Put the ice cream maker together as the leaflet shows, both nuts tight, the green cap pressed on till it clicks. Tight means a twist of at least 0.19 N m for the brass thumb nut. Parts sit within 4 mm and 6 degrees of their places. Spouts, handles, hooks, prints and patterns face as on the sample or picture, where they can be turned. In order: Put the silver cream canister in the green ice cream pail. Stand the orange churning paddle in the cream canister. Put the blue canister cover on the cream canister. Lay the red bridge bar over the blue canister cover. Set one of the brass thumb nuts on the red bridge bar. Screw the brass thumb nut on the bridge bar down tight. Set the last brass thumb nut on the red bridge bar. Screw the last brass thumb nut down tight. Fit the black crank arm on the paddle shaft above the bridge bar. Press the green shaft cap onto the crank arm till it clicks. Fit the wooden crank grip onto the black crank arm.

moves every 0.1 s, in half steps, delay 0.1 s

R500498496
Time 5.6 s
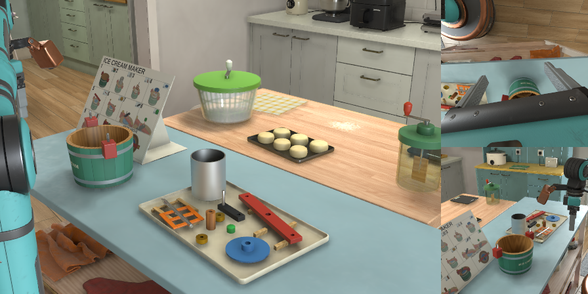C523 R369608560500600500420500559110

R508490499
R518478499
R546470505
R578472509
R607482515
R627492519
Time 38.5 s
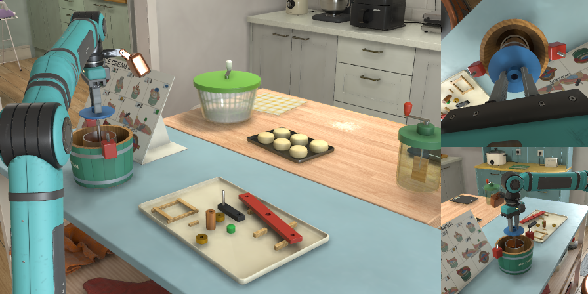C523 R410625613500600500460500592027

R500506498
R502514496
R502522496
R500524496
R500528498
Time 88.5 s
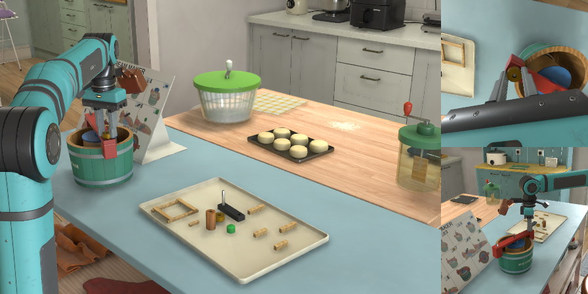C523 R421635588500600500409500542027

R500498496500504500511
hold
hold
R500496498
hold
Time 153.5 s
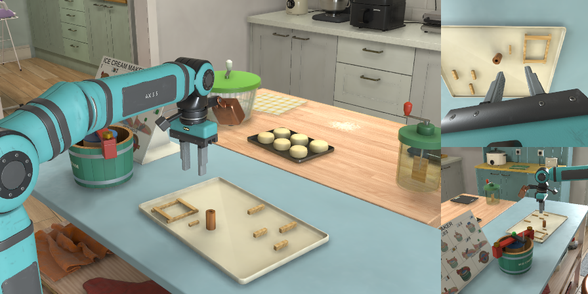C523 R483644542499600500421499562040

R535574464
R519564479
R507546490
R500530496
hold
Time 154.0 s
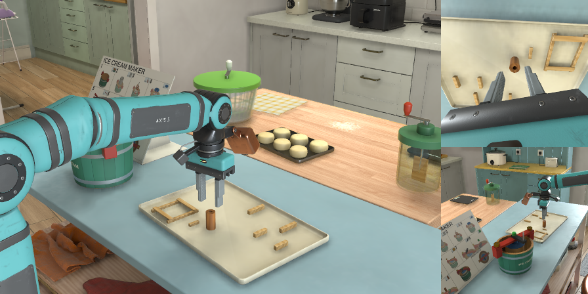C523 R491659534500600500420500560040

hold
R500498498
hold
hold
hold
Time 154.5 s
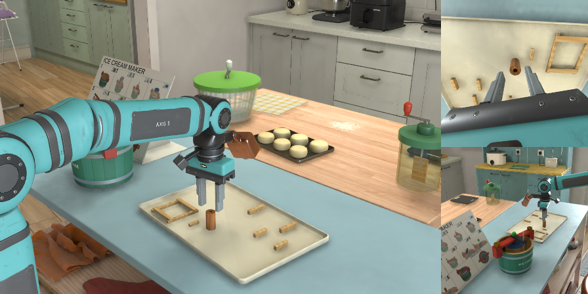C523 R491661534500600500420500560040

hold
R498498500
R496498502
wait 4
R500508498
R500520498
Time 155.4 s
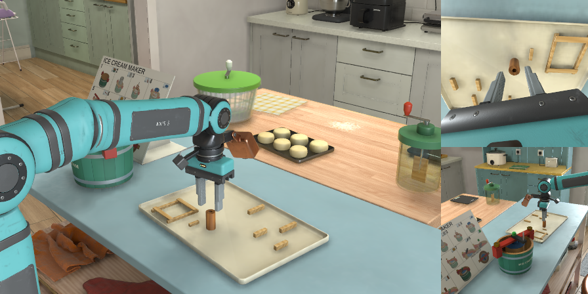C523 R491661534500600500420500560040

R500532498
R498536498500498500500
R498534498
R498528498
R500516498
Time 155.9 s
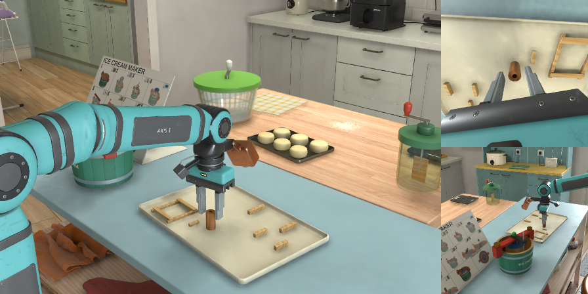C523 R491667534500600500419500559040

R498508498
R498500498
R498498498500500500460
hold
hold
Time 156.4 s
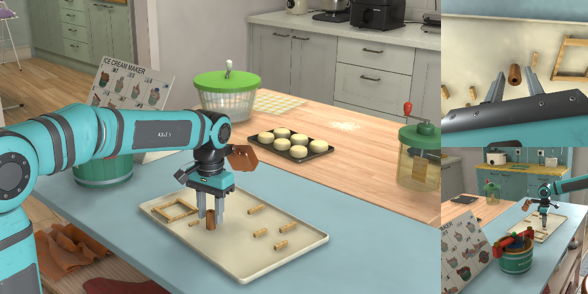C523 R491670534500600500419500559029

hold
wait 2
R498488500
R498474500
R498450500
R494428504
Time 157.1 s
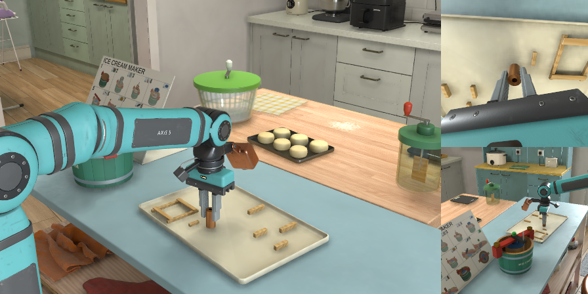C523 R491668534500600500419500559022

R477404516
R458392531
R437392546
R424400555
R413412564
